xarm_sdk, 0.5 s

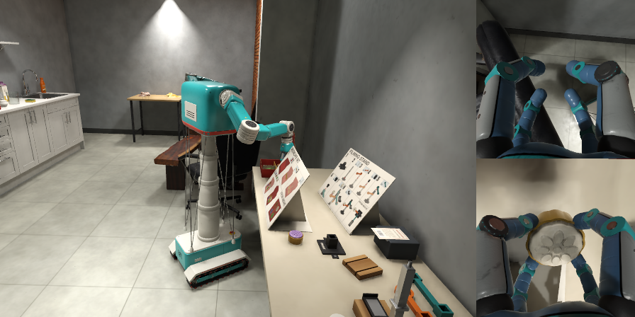R 249 -530 139, 13 -7 -99, 19 -98 9, 53, tips 0 -33 123, 33 0 123, 0 34 122, -34 0 123. L 430 295 318, 63 -31 -71, 15 -85 50, 35, tips 0 24 123, 24 0 123, 0 -24 123, -24 0 123. Base. Camera -828 -1730 700, 50 81 -32, 86 -51 3
right.set_servo_cartesian([249.3, -530.0, 138.7, 174.5, -6.4, 11.7])
right.set_gripper_position(357)
right.move_thumb(0.0, -32.7, 122.7)
right.move_index(32.9, 0.0, 122.6)
right.move_middle(0.0, 33.6, 122.5)
right.move_ring(-33.6, 0.0, 122.6)
left.set_servo_cartesian([429.7, 294.6, 317.5, 145.2, -29.5, 28.8])
left.set_gripper_position(235)
left.move_thumb(0.0, 24.3, 123.3)
left.move_index(24.0, 0.0, 123.0)
left.move_middle(0.0, -23.9, 123.0)
left.move_ring(-24.2, 0.0, 123.0)
base.move(0.0, 0.0, 0.0)

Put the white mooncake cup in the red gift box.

right.set_servo_cartesian([237.8, -488.5, 166.1, 174.8, -6.4, 12.9])
right.set_gripper_position(256)
right.move_thumb(0.0, -12.4, 115.1)
right.move_index(4.5, 0.0, 111.0)
right.move_middle(0.0, 4.5, 110.3)
right.move_ring(-4.3, 0.0, 110.0)
left.set_servo_cartesian([429.7, 294.8, 317.7, 145.3, -29.6, 28.7])
left.set_gripper_position(237)
left.move_thumb(0.0, 24.0, 123.5)
left.move_index(24.4, 0.0, 123.1)
left.move_middle(0.0, -23.8, 123.0)
left.move_ring(-24.5, 0.0, 123.1)
